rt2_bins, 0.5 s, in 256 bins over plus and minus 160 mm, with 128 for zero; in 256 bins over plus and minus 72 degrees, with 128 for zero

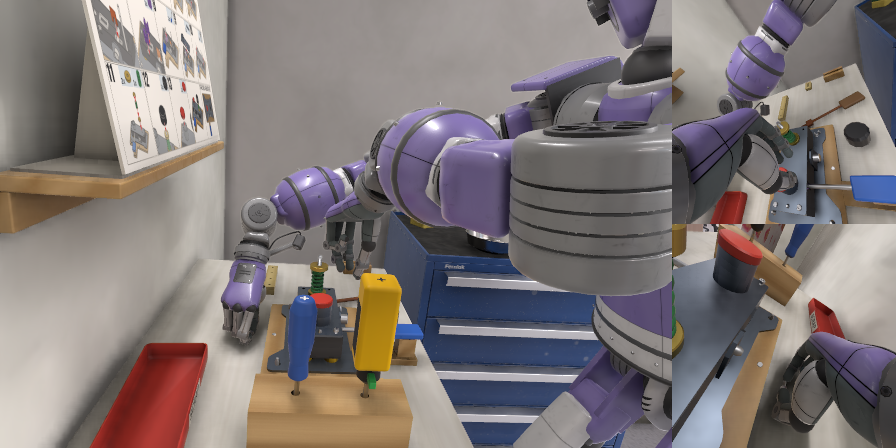R 582 -174 -4, 0 0 -100, 22 97 0, 4, tips 17 32 106, 18 60 108, 6 44 70, -10 41 62. L 419 -115 164, 0 0 -100, -41 91 0, 20, tips 15 -29 125, 24 -64 126, 6 -64 125, -10 -40 66. Base. Camera 552 501 403, -16 -95 -26, -99 14 9

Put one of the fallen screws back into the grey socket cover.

0 132 104 128 128 128 129 247 128 128 128 128 128 128 128 128 128 128 128 128 128 128 128 128 128 128 203 128 128 128 128 128 128 128 128 128 128 128 128 128 128 128
